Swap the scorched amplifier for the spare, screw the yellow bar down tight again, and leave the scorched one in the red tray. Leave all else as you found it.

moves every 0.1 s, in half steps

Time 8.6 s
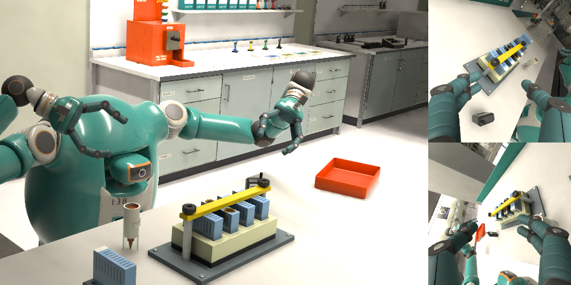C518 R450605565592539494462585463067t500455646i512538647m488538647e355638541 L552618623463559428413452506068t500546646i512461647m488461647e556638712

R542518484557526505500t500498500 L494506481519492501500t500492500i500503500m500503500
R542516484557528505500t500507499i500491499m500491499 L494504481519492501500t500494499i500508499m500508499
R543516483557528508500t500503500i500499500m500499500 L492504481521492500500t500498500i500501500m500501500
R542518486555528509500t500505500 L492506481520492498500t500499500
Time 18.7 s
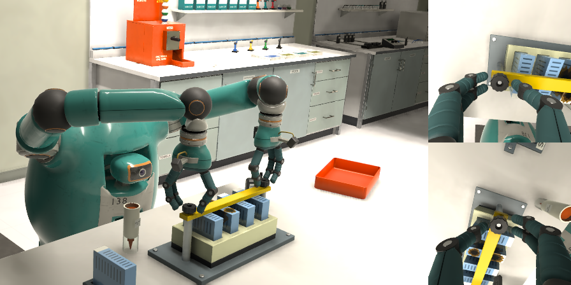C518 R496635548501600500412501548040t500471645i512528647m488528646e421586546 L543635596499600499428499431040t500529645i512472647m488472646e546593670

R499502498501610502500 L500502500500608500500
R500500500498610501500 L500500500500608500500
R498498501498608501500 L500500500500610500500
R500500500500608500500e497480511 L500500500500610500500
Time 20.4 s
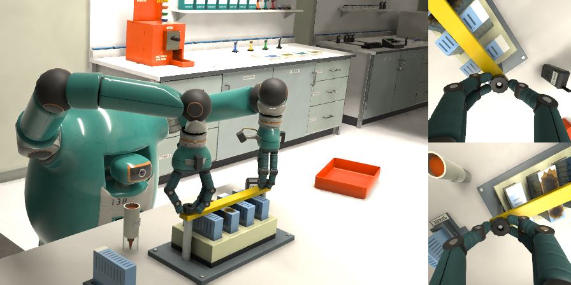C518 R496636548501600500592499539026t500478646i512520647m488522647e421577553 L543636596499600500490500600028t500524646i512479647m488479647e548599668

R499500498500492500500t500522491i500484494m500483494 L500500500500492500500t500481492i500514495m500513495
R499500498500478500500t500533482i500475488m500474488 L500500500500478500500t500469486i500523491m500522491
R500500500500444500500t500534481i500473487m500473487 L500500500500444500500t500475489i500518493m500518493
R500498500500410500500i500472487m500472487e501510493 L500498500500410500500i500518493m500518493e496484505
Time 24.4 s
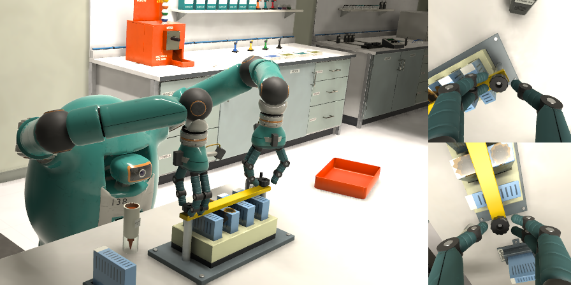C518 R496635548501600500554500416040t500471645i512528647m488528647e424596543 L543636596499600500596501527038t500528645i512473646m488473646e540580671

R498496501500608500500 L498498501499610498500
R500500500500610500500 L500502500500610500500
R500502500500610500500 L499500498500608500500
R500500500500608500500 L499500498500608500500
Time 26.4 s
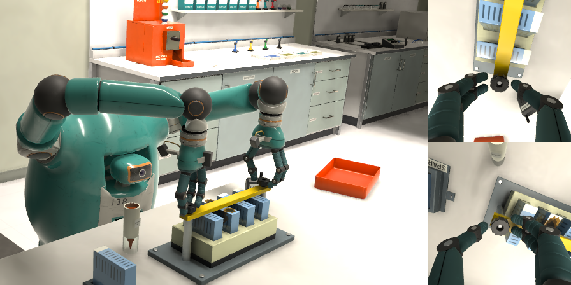C518 R496635548501600500545500589040t500471645i512527647m488528647e421579551 L543635596499600499428500569039t500529645i512472646m488473646e547597668

R500504500501608502500 L500504500500610500500e502508499
R500504500501602502500t500504500i500495500m500495500 L500502500500602500500t500497500i500504500m500504500
R500500500500566500500t500505500i500494500m500494500 L500502500500566500500t500496500i500505500m500505500
R500500500500526500500t500505500i500494500 L500502500500526500500
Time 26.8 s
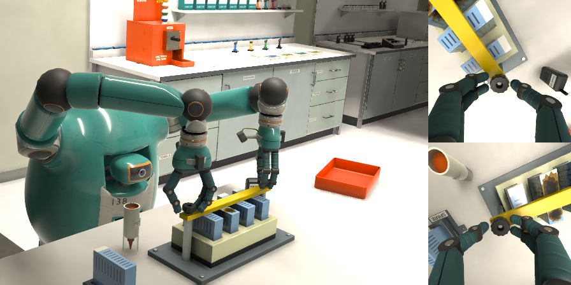C518 R496635548500600501590499544036t500473645i512526647m488526647e422577553 L543636596499600500484500599037t500527645i512474646m488474646e548599668

R500500500t500505500i500494500m500494500 Lt500496500i500505500m500505500
Rt500505500i500494500m500494500 Lt500496500i500505500m500505500
Rt500505500i500494500m500494500 Lt500501500i500505500
Rt500506498i500494498m500494498 Li500505500m500501500
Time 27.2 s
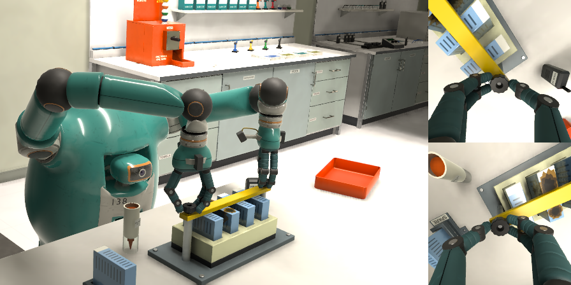C518 R496635548500600501592499539026t500478646i512520648m488521648e422577553 L543636596499600500490500599028t500524645i512479647m488479647e548599668

Rt500520492i500485494m500485494 Lt500493498i500505498m500505498
R497500499500492500500t500531483i500475488m500475488 L498500501500494500500t500478492i500515494m500516494
R497500499500480500500t500533481i500473487m500473487 L498500501500480500500t500474489i500519492m500519492
R498498501500444500500t500534481i500472487m500472487 L500498500500444500500t500476490m500519493
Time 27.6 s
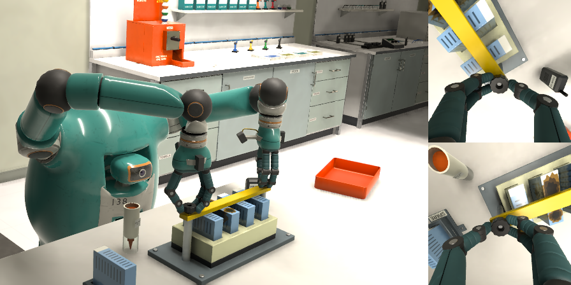C518 R496636548500600501587499550022t500480644i512518647m488519646e421577552 L543636596499600500478500598023t500522644i512482646m488481646e548599668

R500498500499410498500t500533482 L500498500500410500500
R500498500499394498500 L500498500500394500500
R499498503500392500500 L500498500500390500500e496482505
R499498503500390500500e505512493 L501498502500390500500
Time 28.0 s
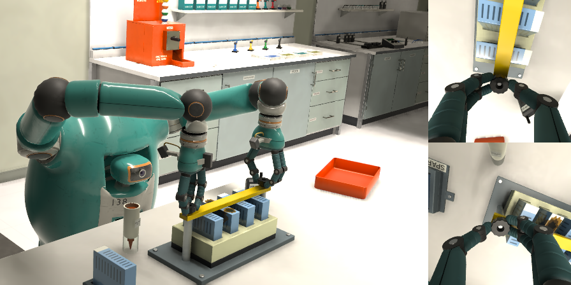C518 R496636547500600501527499596022t500480645i512518646m488519646e421581550 L543636596499600500415500553023t500522644i512482646m488481646e547596669

R499498503500390500500 L501498502500390500500
R499498503500390500500 L501498502500390500500t500475489i500519492m500520492
R497498504500390500500 L499498503500390500500
R497498504500390500500 L499498503500390500500t500472487i500522491m500522491
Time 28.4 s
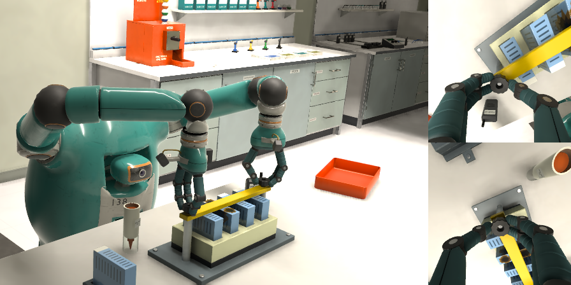C518 R496636547500600500447500585022t500480645i512518646m488519646e422584548 L543636596500600500403500475023t500522644i512482646m488481646e546594669

R497498504500390500500 L499498503500392500500t500469484i500524489m500525489
R497498504500390500500e499510494 L499498503500392500500t500468483i500525489m500526489e493482504
R496498505500390500500 L499498503500390500500
R495498503502392499500 L499498503500390500500
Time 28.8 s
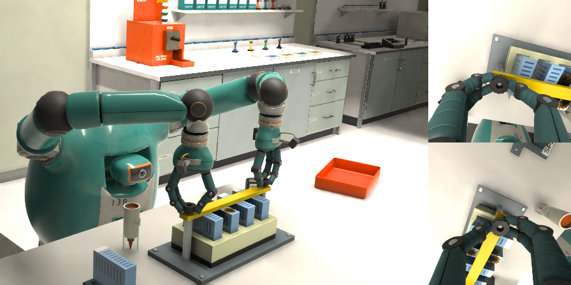C518 R497636547500600500402500520022t500480645i512518646m488519646e422587546 L543636596500600500452500412022t500522644i512483646m488482646e545590670

R495498503502392499500 L499498503500390500500
R495498503500390500500 L499498503498390501500
R495498503500390500500 L499498503498392501500e491480505
R496498502500390500500 L499498503500392500500
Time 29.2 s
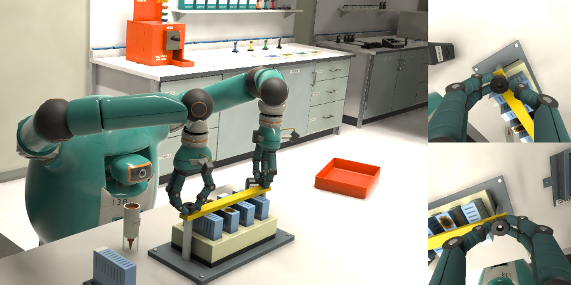C518 R497635548500600500418500442022t500480645i512518646m488519646e423591544 L543636596499600499531500405022t500521644i512483646m488482646e544587671

R496498500502390499500 L498498501500390500500
R496498500502390499500e500508496 L498498501500390500500
R496498500500392500500 L498498501500390500500
R496498500499392498500 L498498501500390500500
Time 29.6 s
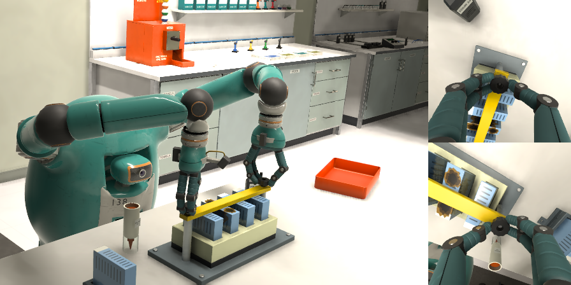C518 R497635548500600500486500401022t500480645i512518646m488519646e423594544 L543636596499600500591500458022t500521644i512483646m488482646e542584671

R496498500500390500500 L500498500500392500500e488480502
R497498499500390500500 L500498500500392500500
R497498499502392499500 L500498500500390500500
R497498499502392499500 L500498500500390500500
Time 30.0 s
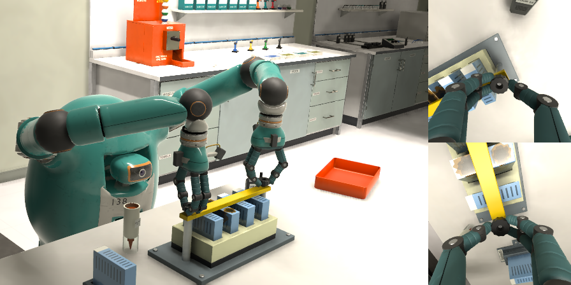C518 R496635548501600500563500422021t500480645i512518646m488519646e424597543 L543636596499600500593501538022t500521644i512482646m488481646e540580671

R497498499500390500500 L501498502500390500500
R499496498500390500500 L501498502500390500500e483476498
R499498498500398500500t500526488i500479491m500479491 L503498501500398500500t500475489i500519492m500520492
R500498500500432500500t500509497i500492498m500493498 L503496501500432500500t500491497i500507498m500507498
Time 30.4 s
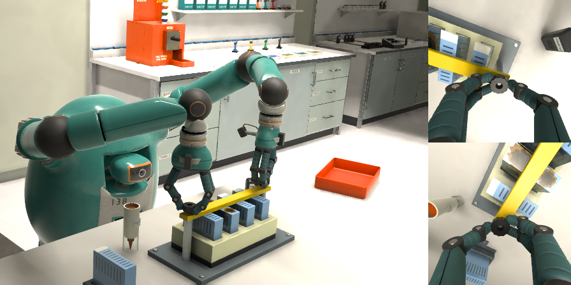C518 R496635548501600500599499487022t500480645i512518647m488519646e424600542 L543636596499600499542501591023t500521644i512482646m488481646e537576671

R500496500498472501500t500499500i500501500m500501500 L503496501500472500500t500501500i500499500m500499500
R500496500500502500500t500498500i500502500m500502500 L503496501499502498500t500502500i500499500m500498500
R500494500501526502500t500497500i500503500m500503500e497488504 L501494502501526497500t500503500i500498500m500498500
R500494500501562502500t500497500i500503500m500503500 L500496500502562499500t500504500i500497500m500497500
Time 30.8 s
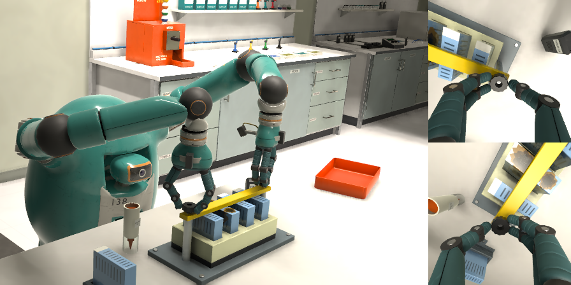C518 R496634547500600501598500478029t500476645i512522647m488522647e424599542 L543635596500600500549500587029t500524644i512478647m488478647e536576671

R500498500500592500500t500493500i500508499m500506499 L500500500500594500500t500506500i500494499m500494499
R500502500500604500500t500495500i500508499m500505500 L500500500500606500500t500503501m500494500
R500500500498608501500t500497500i500505500 L500500500500608500500i500496500m500496500
R500498500498610501500i500501500 L500500500500608500500t500500501
